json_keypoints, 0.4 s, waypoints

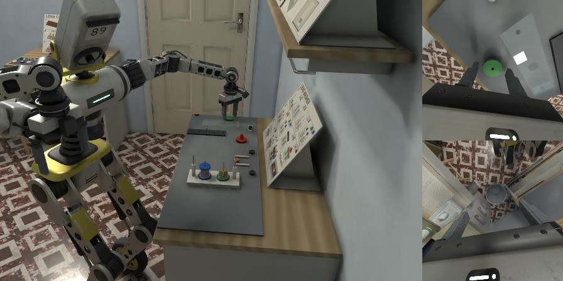R 278 -292 1080, 0 0 -100, 0 100 0, 110. L 261 662 795, 0 0 -100, -37 -93 0, 59. Base. Camera 922 -746 1539, -41 76 -50, 87 49 2
{"right": {"points": [277.7, -292.3, 1199.6, 277.7, -357.3, 1079.7, 277.9, -227.3, 1079.6]}, "left": {"points": [261.2, 662.0, 914.7, 246.4, 625.1, 794.8, 275.6, 698.6, 794.6]}, "base": [0.0, 0.0, 0.000]}

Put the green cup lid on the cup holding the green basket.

{"right": {"points": [277.5, -292.9, 1199.4, 277.4, -357.9, 1079.4, 277.7, -227.9, 1079.4]}, "left": {"points": [261.6, 661.6, 907.5, 247.0, 624.8, 787.5, 276.3, 698.2, 787.5]}}
